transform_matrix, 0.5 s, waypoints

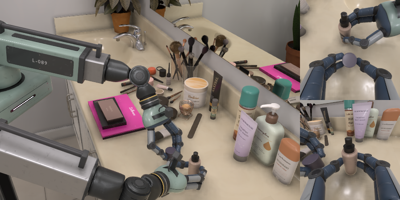R 693 200 45, 33 87 -36, 94 -35 0, 27, tips 0 -22 145, 12 22 147, -12 22 146. L 610 232 53, 53 -30 -79, -48 -87 0, 26, tips 0 22 145, 12 -22 146, -12 -22 146. Camera 820 -417 668, -33 78 -53, 92 39 0
right matrix: 0.129 0.936 0.328 0.693 0.334 -0.353 0.874 0.200 0.934 -0.003 -0.358 0.045; gripper: 0.027; thumb: 0.000 -0.022 0.145; index: 0.012 0.022 0.147; middle: -0.012 0.022 0.146
left matrix: 0.695 -0.485 0.531 0.610 -0.383 -0.875 -0.296 0.232 0.608 0.002 -0.794 0.053; gripper: 0.026; thumb: 0.000 0.022 0.145; index: 0.012 -0.022 0.146; middle: -0.012 -0.022 0.146

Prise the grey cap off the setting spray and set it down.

right gripper: 0.013; thumb: 0.000 -0.001 0.137; index: 0.012 0.005 0.141; middle: -0.012 0.006 0.141
left matrix: 0.697 -0.484 0.530 0.608 -0.384 -0.875 -0.294 0.232 0.606 0.001 -0.796 0.023; gripper: 0.012; thumb: 0.000 0.008 0.140; index: 0.012 -0.011 0.143; middle: -0.012 -0.011 0.143
